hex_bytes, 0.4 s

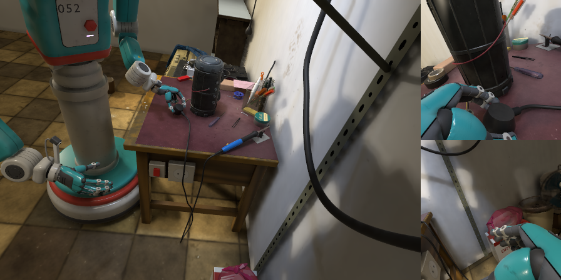R -198 474 392, 73 34 59, 63 0 -78, 63, tips 10 -8 81, 14 69 82, 3 70 83, -8 70 80, -19 69 68. L -45 446 682, 47 78 -41, -72 7 -69, 31, tips 10 -8 83, 16 -49 83, 4 -49 83, -7 -26 43, -14 -25 39. Camera 928, 9 64 76, 99 -14 0

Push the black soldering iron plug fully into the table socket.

800800800800800800000800800800800800800800800800800800800800800800800800800800800800CBE8276C677A7E98977CC8018827B68007FA7EF80A7F97ED
